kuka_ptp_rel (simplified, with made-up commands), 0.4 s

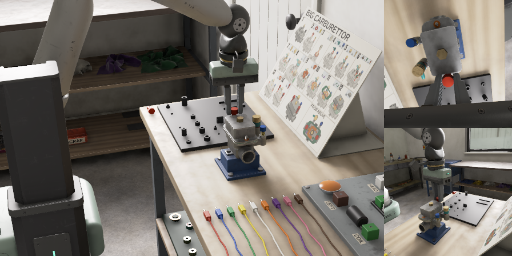R joints 86 17 2 103 -1 59 103, 84 -476 993, 0 0 -100, 12 99 0, 18. Torso joints 463. Camera -1285 -23 1649, 87 -22 -44, -26 -96 -3

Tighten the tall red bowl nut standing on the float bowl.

PTP_REL {A1 -5.89, A2 0.08, A3 -7.06, A4 -0.17, A5 2.29, A6 0.23, A7 39.12}
GRIP(9.8)
SET_torso({t1 -1.0})
